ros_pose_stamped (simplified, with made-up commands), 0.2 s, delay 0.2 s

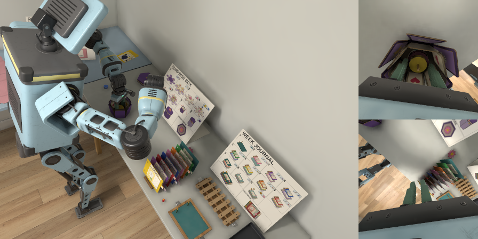R 364 -332 313, 0 0 -100, 87 -50 0, 13. L 360 29 46, -1 -2 -100, -86 -51 1, 53. Base. Camera -120 -1046 1267, 46 49 -74, 82 -56 13
right_pose: {position: {x: 0.3644, y: -0.3319, z: 0.3128}, orientation: {x: -0.866, y: -0.500, z: 0.000, w: 0.001}}
right_gripper: {position: 0.0132}
left_pose: {position: {x: 0.3598, y: 0.0291, z: 0.0462}, orientation: {x: 0.869, y: -0.495, z: 0.001, w: 0.009}}
left_gripper: {position: 0.0525}
base: {forward: 0.0000, left: 0.0000, turn_left: 0.000}

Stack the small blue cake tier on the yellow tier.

right_pose: {position: {x: 0.3644, y: -0.3319, z: 0.3128}, orientation: {x: -0.867, y: -0.499, z: 0.001, w: 0.000}}
left_pose: {position: {x: 0.3607, y: 0.0436, z: 0.1186}, orientation: {x: 0.882, y: -0.472, z: 0.003, w: 0.009}}
base: {forward: -0.0001, left: -0.0001, turn_left: 0.000}
